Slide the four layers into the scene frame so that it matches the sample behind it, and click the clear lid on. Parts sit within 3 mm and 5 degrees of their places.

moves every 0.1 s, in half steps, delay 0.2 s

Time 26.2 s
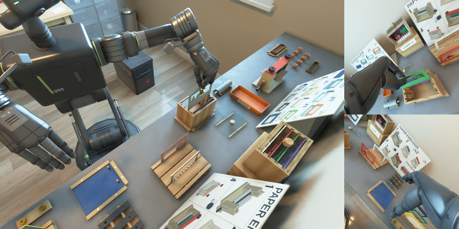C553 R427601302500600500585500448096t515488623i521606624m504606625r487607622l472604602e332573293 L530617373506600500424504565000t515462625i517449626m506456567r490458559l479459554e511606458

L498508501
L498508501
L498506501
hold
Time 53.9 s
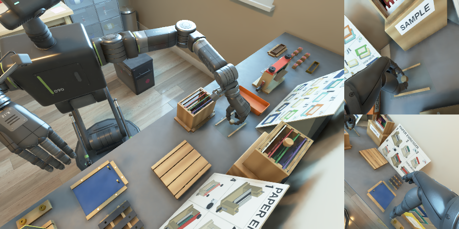C553 R427601302500600500585500448096t515488623i521606624m504606625r487607622l472604602e332573293 L571659363500600500424500565009t515472624i516440625m506456572r490460564l479461558e515607449

L492388502t501490497m500500497
L485386504m500500497r500500497l500500498
L458402512500498500500
L429424521m500500497r500499497l500500498
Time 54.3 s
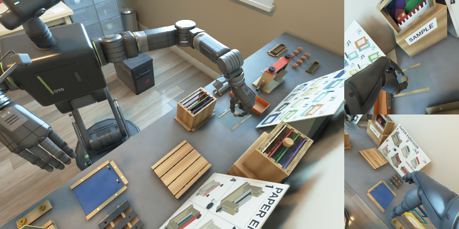C553 R427601302500600500585500448096t515488623i521606624m504606625r487607622l472604602e332573293 L570640363500600500424500565008t515471624i516440625m506456569r490460561l479460555e515605448

L406456529501496498500
L395480532503494497500m500500497l500499498
L389496534503494497500m500500497r499499498
L389500534504494499500
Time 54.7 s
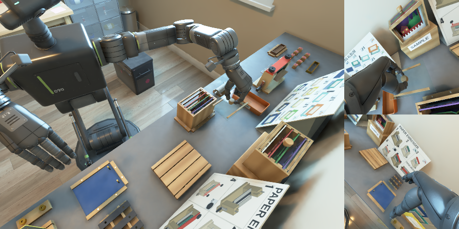C553 R427601302500600500585500448096t515488623i521606624m504606625r487607622l472604602e332573293 L556627368502600500423501563008t515471624i516439625m506456566r490459558l479460552e513606454

L399504531502496499500e483516534
L410506528502496499500m500499499r500498499l500499499e486514525
L437512518e491512519
L463516511e493506512
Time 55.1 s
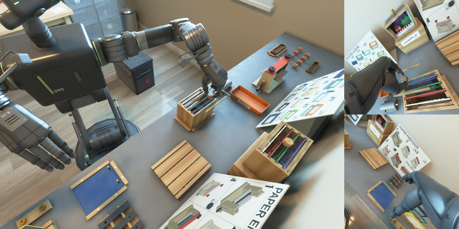C553 R427601302500600500585500448096t515488623i521606624m504606625r487607622l472604602e332573293 L536627374504600502420502560008t515471624i516439625m506456563r490458556l478459551e509609461

L485518504e496504507
L494512502e499504502
hold
hold
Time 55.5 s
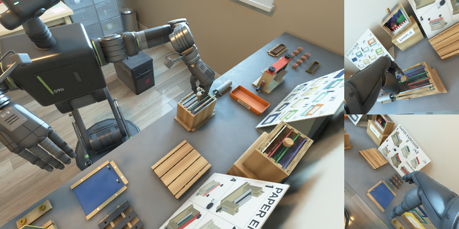C553 R427601302500600500585500448096t515488623i521606624m504606625r487607622l472604602e332573293 L529631376504600503420501560009t515471624i516439625m506455563r490457556l478458550e507610463

hold
L496498501
L496502499
L496508499502498499500
L498510499
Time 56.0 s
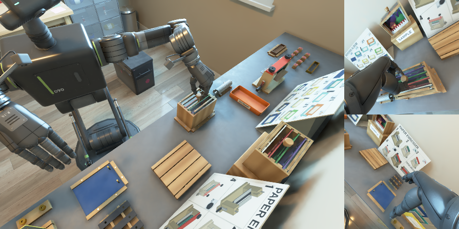C553 R427601302500600500585500448096t515488623i521606624m504606625r487607622l472604602e332573293 L529631376503600502420501560009t515471624i516439625m506455563r490457556l478458550e507610463

L498508499
L498504499
L496504499499500502500
L496504499497500503500
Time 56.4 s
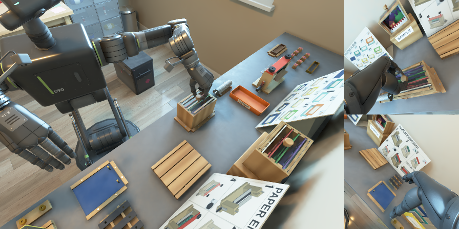C553 R427601302500600500585500448096t515488623i521606624m504606625r487607622l472604602e332573293 L529634375503600504419501559009t515471624i516439625m506455563r490457556l478458550e507610463

L498502501495500504500
L499500502495500504500
L499500502497500505500t503490498
L498502501
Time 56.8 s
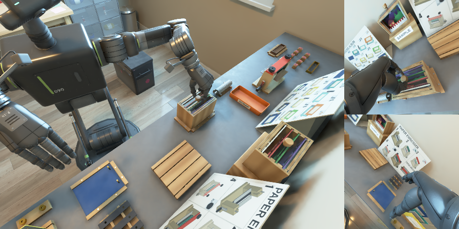C553 R427601302500600500585500448096t515488623i521606624m504606625r487607622l472604602e332573293 L529635375501600501419500559009t515471624i515439625m506455562r490457556l478458550e506611465

L498504501
L498496501
hold
hold
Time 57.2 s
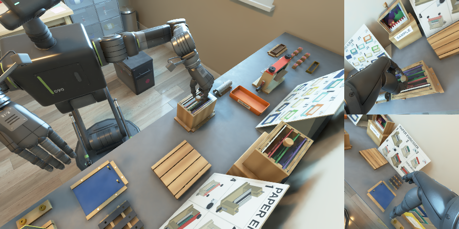C553 R427601302500600500585500448096t515488623i521606624m504606625r487607622l472604602e332573293 L529635375499600500419499559009t515471624i515439625m506455563r490457556l478458550e506611465

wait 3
L498500501
L498502501t502483495i503516495m500500501r500500501l501500501
L496506501t503474490i504524490
L496510501t503473489i505526489l500500501
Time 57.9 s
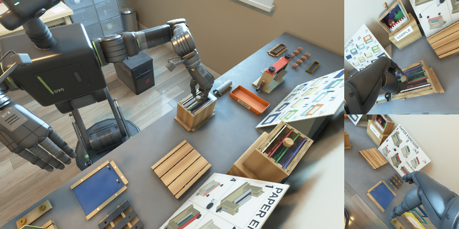C553 R427601302500600500585500448096t515488623i521606624m504606625r487607622l472604602e332573293 L529635375499600500419499559009t516471624i515439625m506455563r490457556l478458550e506611465

L496514499t503473489i502527488
L495520497r500500499
L498522501m500500499l500500499
L499524502
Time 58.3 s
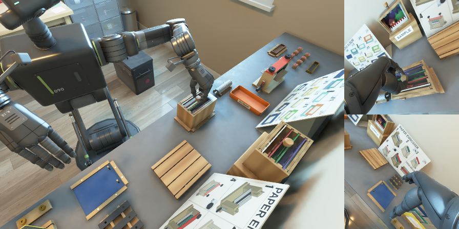C553 R427601302500600500585500448096t515488623i521606624m504606625r487607622l472604602e332573293 L529635375500600500419500559007t515469624i515440625m506455563r490457557l478458551e506611465

Lt503474490i505527488
L498520501
L498512501
L498504501
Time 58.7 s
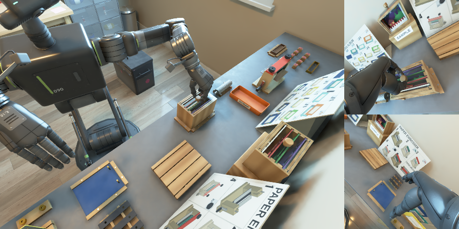C553 R427601302500600500585500448096t515488623i521606624m504606625r487607622l472604602e332573293 L529636375500600499419501559007t514469623i516440625m506455563r490457556l478458551e506611466

L498500501
L498494501
L498494501
L498494501
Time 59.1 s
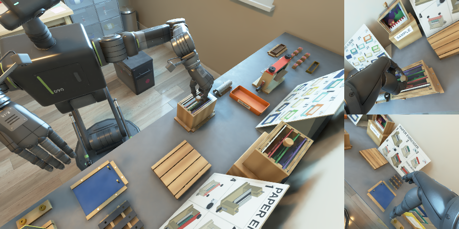C553 R427601302500600500585500448096t515488623i521606624m504606625r487607622l472604602e332573293 L529635375500600500419500559007t514469623i516440625m506455562r490457556l478458551e506611465

hold
hold
Lt502479493i503521491
L496496501t501493498i501507498
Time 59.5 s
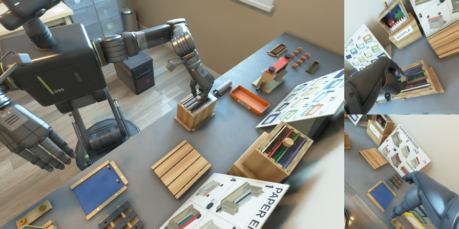C553 R427601302500600500585500448096t515488623i521606624m504606625r487607622l472604602e332573293 L529635376499600500419499559008t514470624i516440625m506455562r490457556l478458551e506611465

Lt500501500i500499500
Lt500501500i500499500
L498494501t500501500i500498500
L498490501t500502500i500498500
L498474501t500505500i500494500m500500502r500501501l500501501
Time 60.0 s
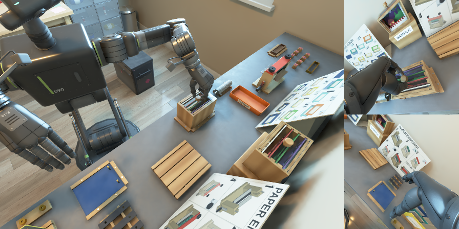C553 R427601302500600500585500448096t515488623i521606624m504606625r487607622l472604602e332573293 L529635376499600500419499559011t514472624i516437626m506455562r490457556l478458551e506611465

L498456501t501510500i500489500m500501506r500501502
L502432506t500514500i499485500r500502506l500501504
L506416513t500517501i499483500m500500506r500501504l502502505
L515406529t500518501i499482500m500500506r500503504l501501506
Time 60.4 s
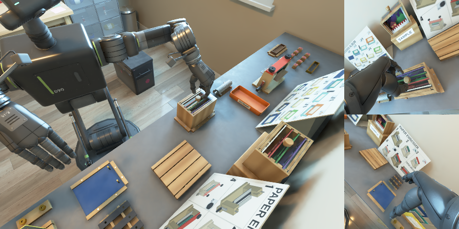C553 R427601302500600500585500448096t515488623i521606624m504606625r487607622l472604602e332573293 L530625376499600500419499559030t515484624i516423626m506456568r490459560l478460553e508610463

L523410543t501513500i500486500r500502503l500500503
L530418554r500501503l500500503
L530428554m500500501
L525444545
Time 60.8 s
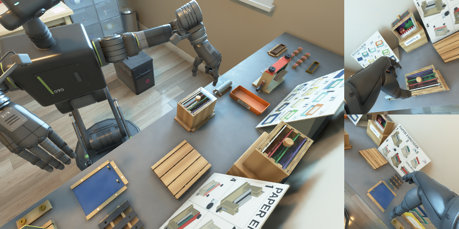C553 R427601302500600500585500448096t515488623i521606624m504606625r487607622l472604602e332573293 L534610383499600500419499559053t515499625i515407626m506456573r490461563l478460558e509608461

L518458532r500499501
L510474520r500499501
L505484511r500499501
hold
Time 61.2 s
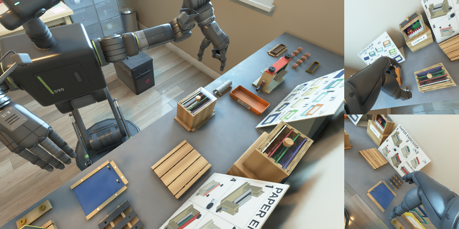C553 R427601302500600500585500448096t515488623i521606624m504606625r487607622l472604602e332573293 L538602391499600500419499559054t515500624i515406626m506456574r490460565l478461559e510608460

L498496501r500500501
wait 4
L496498499
hold
hold
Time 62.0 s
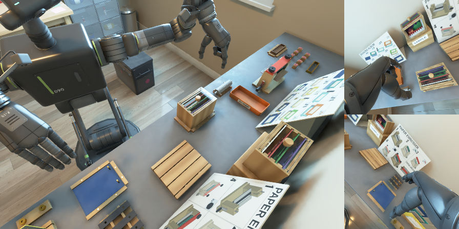C553 R427601302500600500585500448096t515488623i521606624m504606625r487607622l472604602e332573293 L539601391499600500419499559054t515500624i515406626m506456574r490460566l478461559e510607460

hold
hold
hold
hold
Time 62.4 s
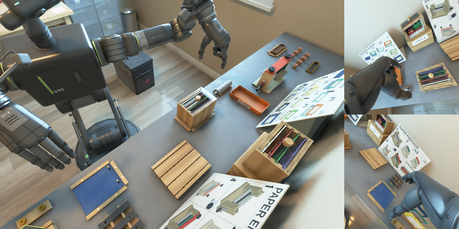C553 R427601302500600500585500448096t515488623i521606624m504606625r487607622l472604602e332573293 L539601391499600500419499559054t515500624i515406626m506456574r490460566l478461559e510607460

hold
hold
hold
hold
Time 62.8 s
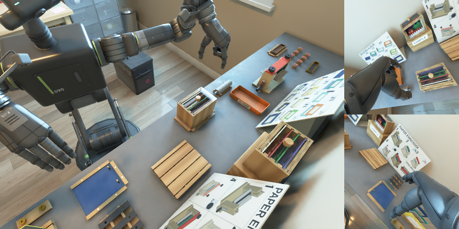C553 R427601302500600500585500448096t515488623i521606624m504606625r487607622l472604602e332573293 L539601391499600500419499559054t515500624i515406626m506456574r490460566l478461559e510607460

done
